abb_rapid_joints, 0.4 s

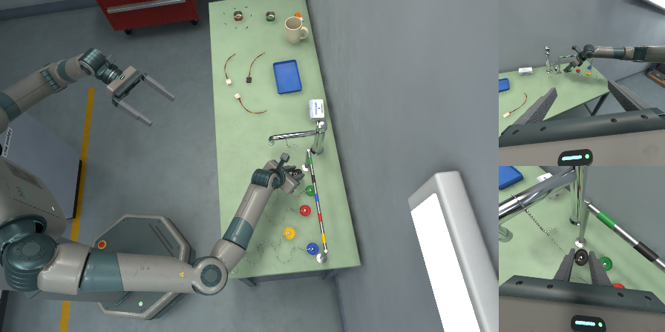R joints 53 41 -61 72 -134 51 31, 826 -379 66, 61 3 -80, 3 -100 -1, 34. L joints 45 39 -39 124 -102 58 12, 566 20 347, 28 -86 -43, -85 -43 31, 128. Torso joints 799. Camera 462 -713 1299, 18 36 -92, 76 -65 -10
T_ROB_R: MoveAbsJ [53.1,41.4,-60.8,72.4,-134.3,50.6,30.6], vmax, fine, tool0;
T_ROB_R: g_MoveTo 34.1;
T_ROB_L: MoveAbsJ [45.4,38.5,-38.8,124.2,-102.0,58.4,11.5], vmax, fine, tool0;
T_ROB_L: g_MoveTo 128.0;
Set_torso [798.6];

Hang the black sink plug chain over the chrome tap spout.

T_ROB_R: MoveAbsJ [52.2,34.5,-61.6,68.4,-140.2,50.1,34.6], vmax, fine, tool0;
T_ROB_R: g_MoveTo 32.0;
